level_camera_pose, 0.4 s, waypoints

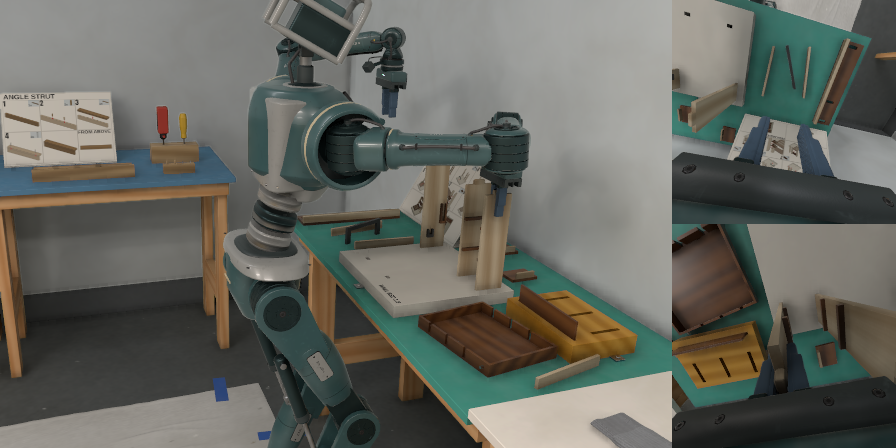R 407 508 1638, 0 100 0, -34 0 94, 9. L 167 350 2066, 0 100 0, -35 0 94, 36. Base. Camera 744, 1 32 95, 100 -3 0
R602627659500600500466500594009 L542588767500600500465500594036 B500500500

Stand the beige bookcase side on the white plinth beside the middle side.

R602627659500600500466500594033 L542588767500600500464500593036
